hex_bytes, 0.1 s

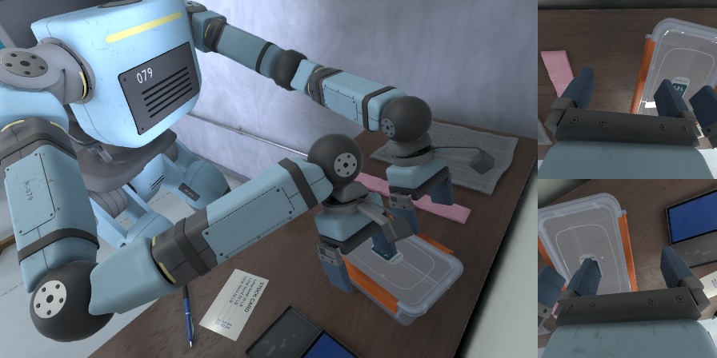R 106 410 325, 22 93 -30, -80 -1 -60, 94. L 241 409 428, 24 93 -28, -80 2 -60, 94. Camera 514, -6 58 81, 99 10 0

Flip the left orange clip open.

7DC8048808008008000007EA7D783E800800800000
